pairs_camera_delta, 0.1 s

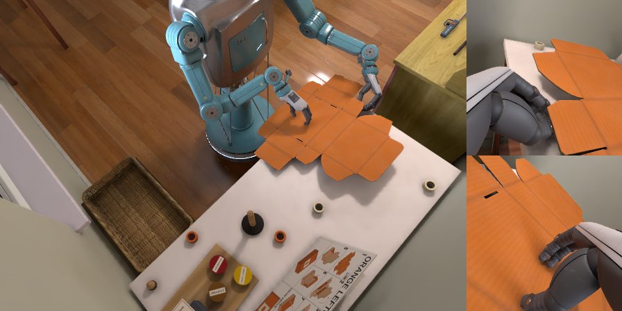R 285 -161 1381, 25 58 77, 66 49 -58, 53, tips 14 13 124, 21 82 126, 4 81 125. L 534 -204 1364, -54 80 28, -70 -60 37, 4, tips 15 -38 124, 21 -57 125, 4 -57 125. Base. Camera 2021, -11 -43 -90

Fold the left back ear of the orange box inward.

R: position x=+1 y=+7 z=+7 rotation rx=+6.0 ry=-5.9 rz=+2.1 grip=+4 thumb thumb_x=+1 thumb_y=-3 thumb_z=+0 index index_x=+1 index_y=+2 index_z=+0 middle middle_x=+0 middle_y=+0 middle_z=+0 | L: position x=-1 y=+3 z=+0 rotation rx=+0.0 ry=-0.2 rz=+0.1 grip=+1 thumb thumb_x=+0 thumb_y=+0 thumb_z=+0 index index_x=+0 index_y=+0 index_z=+0 middle middle_x=+0 middle_y=+0 middle_z=+0 | base forward=+0 left=+0 turn_left=+0.0
